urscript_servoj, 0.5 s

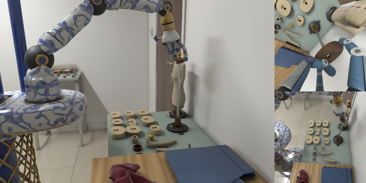R joints -24 43 -21 58 16 68 -4, 679 148 394, 23 4 -97, 96 17 24, 89, tips 0 27 98, 58 30 148, -58 30 148. Torso joints 590. Base. Camera 331 -967 533, 13 96 -26, 99 -14 -2
servoj([-0.4261, 0.7546, -0.3745, 1.0097, 0.2733, 1.1785, -0.0760])
rq_move(95)
set_thumb([0.000, 0.027, 0.098])
set_index([0.058, 0.030, 0.148])
set_middle([-0.058, 0.030, 0.148])
set_torso([0.590])
set_base([0.000, 0.000, 0.0000])

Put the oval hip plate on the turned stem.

servoj([-0.4286, 0.7579, -0.3706, 1.0428, 0.2744, 1.1420, -0.0798])
rq_move(122)
set_thumb([0.000, 0.028, 0.099])
set_index([0.053, 0.029, 0.149])
set_middle([-0.053, 0.029, 0.148])
set_base([0.000, 0.000, -0.0005])
